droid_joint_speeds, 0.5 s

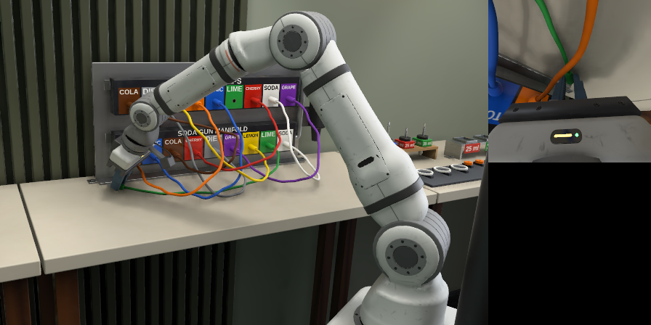R joints -7 30 93 -16 27 4, 735 54 19, 53 -6 -85, -21 96 -20, 14. Torso joints 278. Base. Camera -145 845 421, 53 -80 -28, -82 -57 5

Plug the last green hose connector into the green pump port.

[-0.16, -0.27, 0.27, -0.21, 0.06, 0.41, 1.00, 0.000, 0.000, 0.000, 0.000]
